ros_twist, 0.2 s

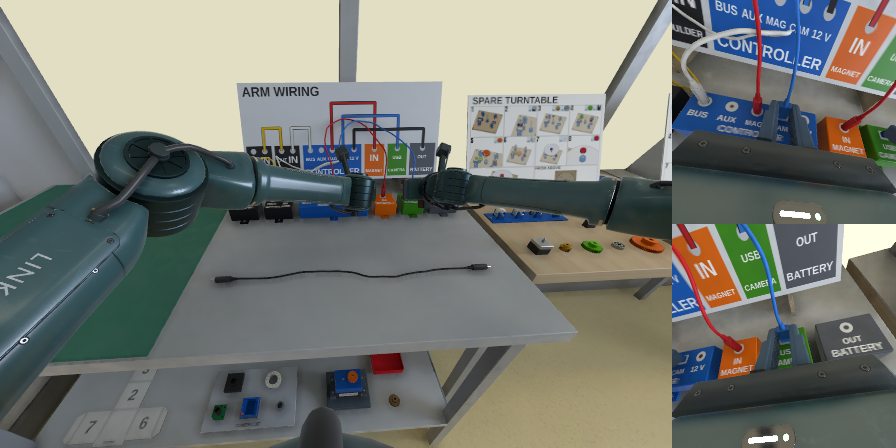R 701 -241 60, 88 2 -48, 2 -100 0, 16. L 698 -60 61, 88 1 -47, 1 -100 0, 16. Base. Camera 117 -4 375, 81 -4 -59, -5 -100 0

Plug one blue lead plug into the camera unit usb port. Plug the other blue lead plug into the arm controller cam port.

right_twist: {linear: {x: 0.000, y: 0.000, z: 0.000}, angular: {x: 0.00, y: 0.00, z: 0.00}}
right_gripper: {position: 0.000}
left_twist: {linear: {x: 0.002, y: -0.001, z: 0.000}, angular: {x: 0.02, y: 0.00, z: 0.02}}
left_gripper: {position: 0.000}
cmd_vel: {linear: {x: 0.000, y: 0.000}, angular: {z: 0.00}}
